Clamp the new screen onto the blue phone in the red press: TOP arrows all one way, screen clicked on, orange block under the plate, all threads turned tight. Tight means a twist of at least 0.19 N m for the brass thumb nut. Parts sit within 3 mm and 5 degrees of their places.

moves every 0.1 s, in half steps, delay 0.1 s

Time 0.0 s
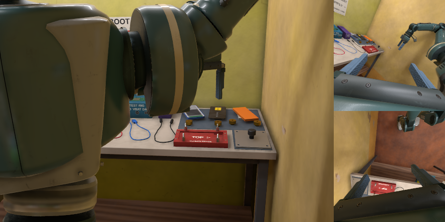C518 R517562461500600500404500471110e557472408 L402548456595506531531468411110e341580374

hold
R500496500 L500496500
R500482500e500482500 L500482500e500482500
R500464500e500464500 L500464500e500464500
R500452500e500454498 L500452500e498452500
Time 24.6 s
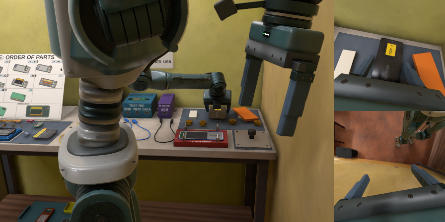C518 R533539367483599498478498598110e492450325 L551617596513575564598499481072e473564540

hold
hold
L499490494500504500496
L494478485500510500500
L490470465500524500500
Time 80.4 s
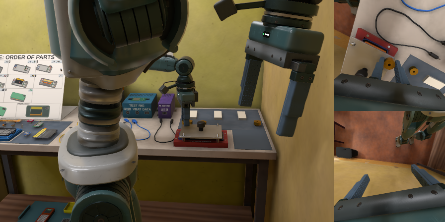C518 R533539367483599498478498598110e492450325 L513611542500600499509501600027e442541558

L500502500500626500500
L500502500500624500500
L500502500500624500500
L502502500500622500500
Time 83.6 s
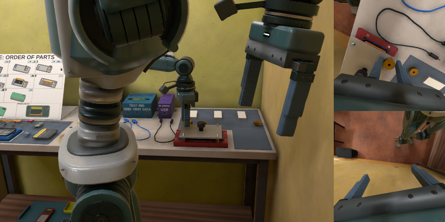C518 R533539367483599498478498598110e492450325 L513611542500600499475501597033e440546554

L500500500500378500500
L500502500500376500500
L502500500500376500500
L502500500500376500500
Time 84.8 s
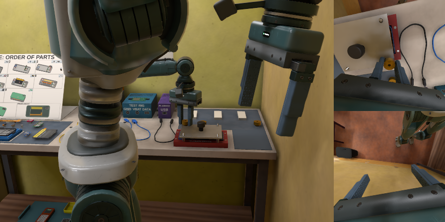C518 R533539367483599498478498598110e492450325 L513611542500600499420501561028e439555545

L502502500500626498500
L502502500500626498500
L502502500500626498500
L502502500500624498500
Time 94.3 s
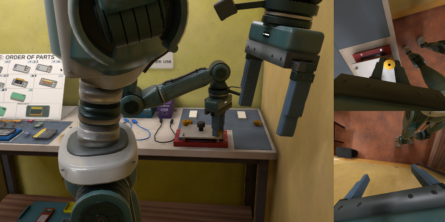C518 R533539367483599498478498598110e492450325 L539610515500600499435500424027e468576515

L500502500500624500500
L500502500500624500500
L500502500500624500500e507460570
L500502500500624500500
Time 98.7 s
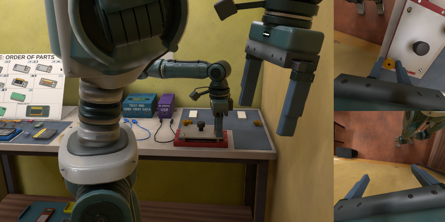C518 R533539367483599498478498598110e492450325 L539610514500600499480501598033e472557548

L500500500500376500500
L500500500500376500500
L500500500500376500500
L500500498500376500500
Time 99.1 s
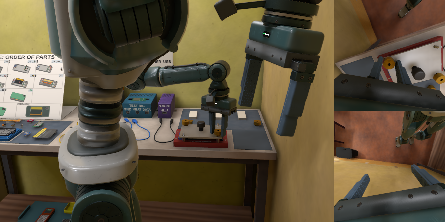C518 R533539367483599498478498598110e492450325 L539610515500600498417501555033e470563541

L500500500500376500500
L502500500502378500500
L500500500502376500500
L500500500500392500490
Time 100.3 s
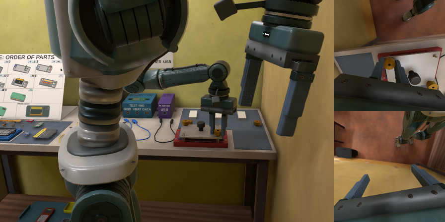C518 R533539367483599498478498598110e492450325 L539610515500600499417501556027e469565539

L500500500500624500500
L500500500500622500500
L500500500500622500500
L500500500500624500500
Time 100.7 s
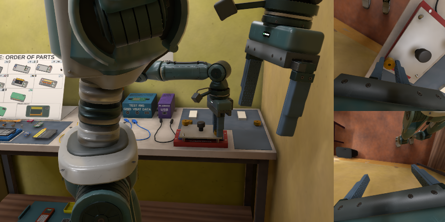C518 R533539367483599498478498598110e492450325 L539610514500600499491501600027e472558548

L500500500500624500500
L500500500500624500500
L500500500500624500500
L500500500500624500500
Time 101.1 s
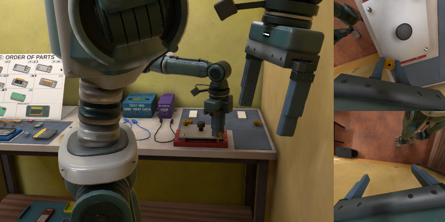C518 R533539367483599498478498598110e492450325 L539610514500600499580501560027e476549555

L500500500500622500500
L500500500500624500500
L500500500500624500500
L500500500500624500500
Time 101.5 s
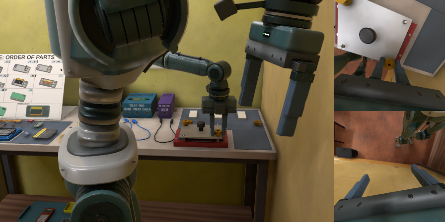C518 R533539367483599498478498598110e492450325 L539610514500600499599500487027e478545557

L500500500500624500500
L500500500500624500500
L500500500500626500500
L500500500500614500500
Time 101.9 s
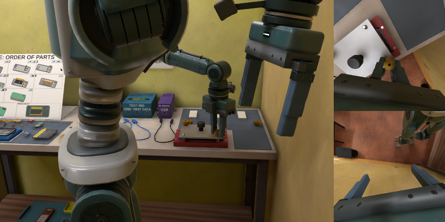C518 R533539367483599498478498598110e492450325 L539610514500600499551499414027e481541560

L500500500500574500500
hold
hold
hold
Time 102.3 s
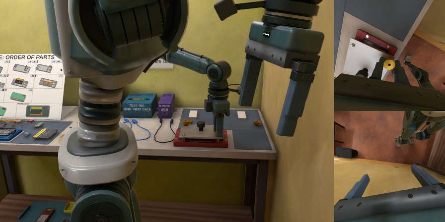C518 R533539367483599498478498598110e492450325 L539610514500600498510498400027e482538561

L500500500500450500510
L500500500500400500506
L500500500500380500500
L500500500500376500500
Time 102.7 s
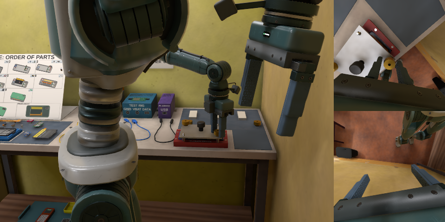C518 R533539367483599498478498598110e492450325 L539610514500600498552499415034e481540560

L500500500500376500500
L502500500500376500500
L500500502500378500500
L500500500500378500500
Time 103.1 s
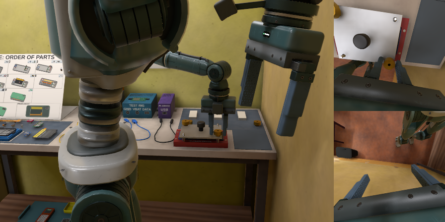C518 R533539367483599498478498598110e492450325 L539610514500600499599500487033e479544558

L500500498500376500500
L500500500500374500500
L500500500500376500500
L500502500500376500500
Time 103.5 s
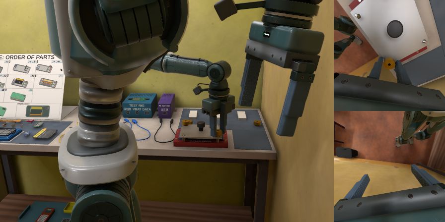C518 R533539367483599498478498598110e492450325 L539610514500600499572501570033e476549555

L500502500500378500500
L500500500500376500500
L500500500500378500500
L500500498500376500500
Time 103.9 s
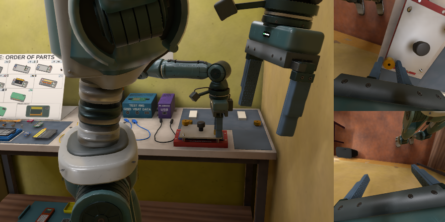C518 R533539367483599498478498598110e492450325 L539610514500600499491501600033e473555550

L500500500500376500500
L500500500500376500500
L500500500500374500500
L500500500500376500500
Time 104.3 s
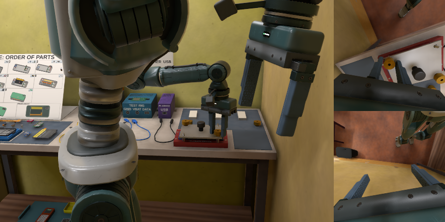C518 R533539367483599498478498598110e492450325 L539610515500600499416501555033e470563542

L500500500500378500500
L500500500500378500500
L500500500500378500500
L500500500502394500490e500526440
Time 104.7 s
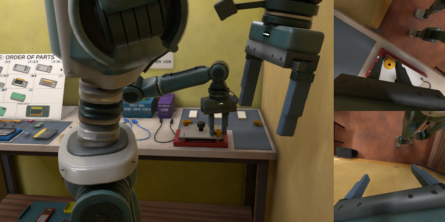C518 R533539367483599498478498598110e492450325 L539610515500600498405500469033e467571529

L500500498502476500500
L502500500502566500500
L502500500500616500500
L500500500500624500500
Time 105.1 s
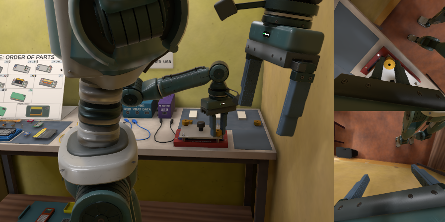C518 R533539367483599498478498598110e492450325 L539610515501600499402500480027e467571529

L500500500500626500500e511458571
L500500500500622500500
L500500500500624500500
L500500500500624500500
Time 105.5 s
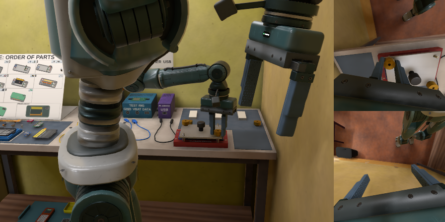C518 R533539367483599498478498598110e492450325 L539610515500600499417501556027e469565540

L500500500500624500500
L500500500500622500500
L500500500500624500500
L500500500500626500500
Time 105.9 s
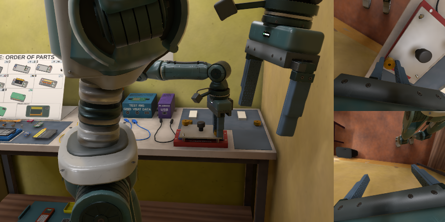C518 R533539367483599498478498598110e492450325 L539610514500600498492502600027e472557549

L500500500500624500500
L500500500500624500500
L500500500500624500500
L500500500500624500500
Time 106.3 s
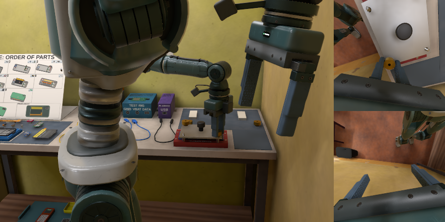C518 R533539367483599498478498598110e492450325 L539610514500600499580501560027e476549555

L500500500500624500500
L500500500500622500500
L500500500500624500500
L500500500500624500500
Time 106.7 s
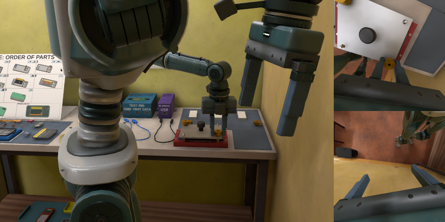C518 R533539367483599498478498598110e492450325 L539610514500600499599500487027e478545557

L500500500500624500500
L500500500500624500500
L500500500500626500500
L500500500500616500500
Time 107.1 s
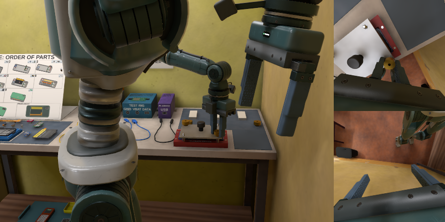C518 R533539367483599498478498598110e492450325 L539610514500600499551499414027e481540560

L500500500500572500500
L500500500500530500500
hold
hold
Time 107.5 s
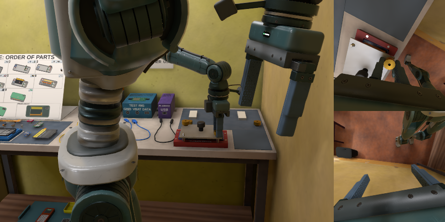C518 R533539367483599498478498598110e492450325 L539611514500600499509499400027e482538561

L502500500500450500510
L502500500500400500506
L500500500500378500500
L500500502500378500500
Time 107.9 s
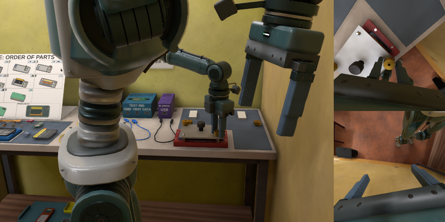C518 R533539367483599498478498598110e492450325 L539610514500600499561499421033e481541560

L500500500500376500500
L500500500500376500500
L498500500500376500500
L500500500500378500500
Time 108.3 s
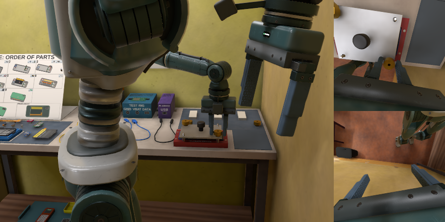C518 R533539367483599498478498598110e492450325 L539610514500600499600500499033e478545558

L500500500500378500500
L500500500500374500500
L500500500500376500500
L500500500500376500500
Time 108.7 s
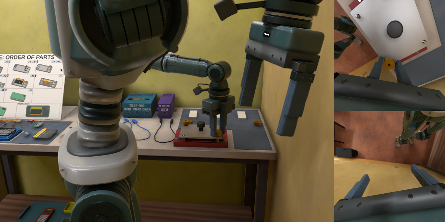C518 R533539367483599498478498598110e492450325 L539610514500600498572501570033e476549555

L500502500500378500500
L500502500500378500500
L500500498500376500500
L500500500500376500500
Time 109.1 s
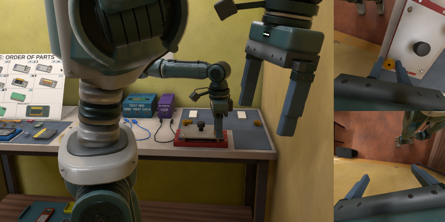C518 R533539367483599498478498598110e492450325 L539610514500600499492502600033e473555550

L500500500500376500500
L500500500500378500500
L500500500500376500500
L500500500500378502500
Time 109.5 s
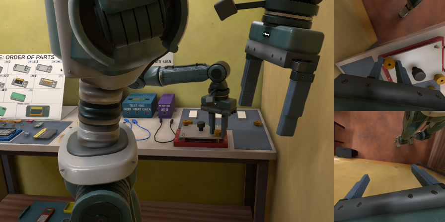C518 R533539367483599498478498598110e492450325 L539610515501600498416501555033e470563543

L500500500500378502500
L500500500500392500490
L500500500502476500500
L500500500502568500500
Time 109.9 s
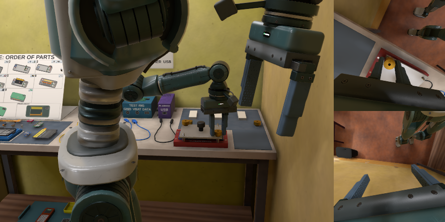C518 R533539367483599498478498598110e492450325 L539610515500600498402500480028e468570531

L500500500500614500500
L500500500500624500500
L500500500500626500500e514456558
L500500500500624500500
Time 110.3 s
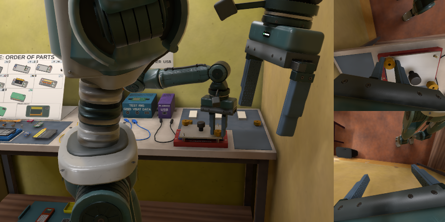C518 R533539367483599498478498598110e492450325 L539610515500600499417501556027e469565540

L500500500500624500500
L500500500500624500500
L500500500500622500500
L500500500500624500500
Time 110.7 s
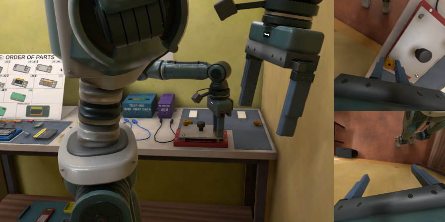C518 R533539367483599498478498598110e492450325 L539610514500600499492501600027e473556549

L500500500500624500500
L500500500500622500500
L500500500500622500500
L500500500500624500500
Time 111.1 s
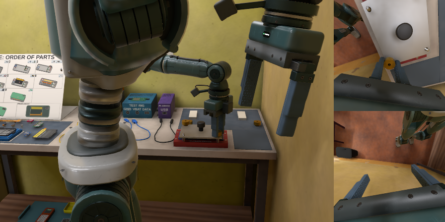C518 R533539367483599498478498598110e492450325 L539610514500600499572501569027e476550554

L500500500500624500500
L500500500500624500500
L500500500500624500500
L500500500500624500500
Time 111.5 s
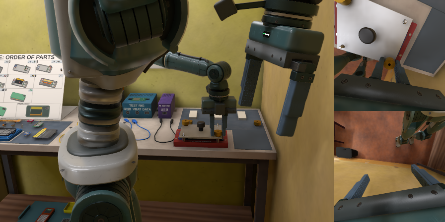C518 R533539367483599498478498598110e492450325 L539611514500600499597499475027e479543558

L500500500500624500500
L500500500500624500500
L500500500500622500500
L500500500500614500500
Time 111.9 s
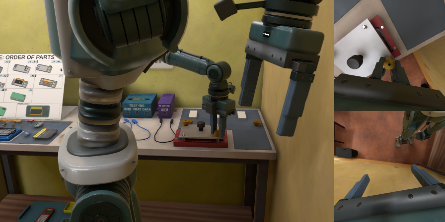C518 R533539367483599498478498598110e492450325 L539611514500600498542498409027e481539560

L500500500500576500500
L502500500500530500500
hold
hold
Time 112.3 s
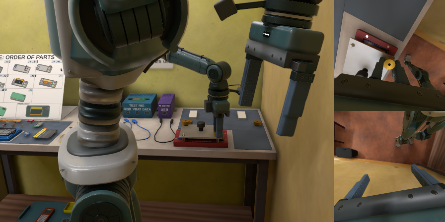C518 R533539367483599498478498598110e492450325 L539611514500600498509498400027e482538561

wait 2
L502500500500450500510
L502500500500400500506
L498502500500376500500
L499500502500376500500
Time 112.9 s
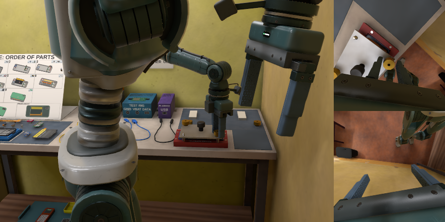C518 R533539367483599498478498598110e492450325 L539611514500600498552498414033e481540560

L500500500500376500500
L500500500500374500500
L500502500500376500500
L500500500500378500500
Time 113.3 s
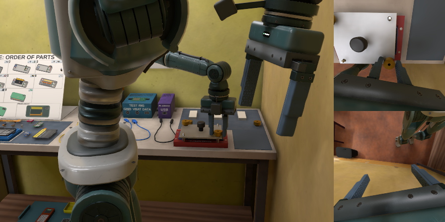C518 R533539367483599498478498598110e492450325 L539611514501600499597499476033e479544558

L500500500500376500500
L500500500500376500500
L500500500500376500500
L500500500500376500500
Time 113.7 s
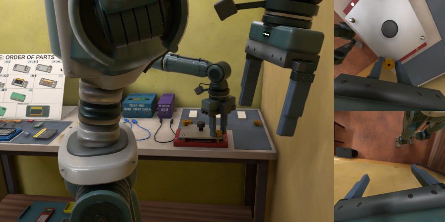C518 R533539367483599498478498598110e492450325 L539611514500600499579500561033e476549555

L500500500498376500500
L500500500500378500500
L500500500500378500500
L500500500500376500500
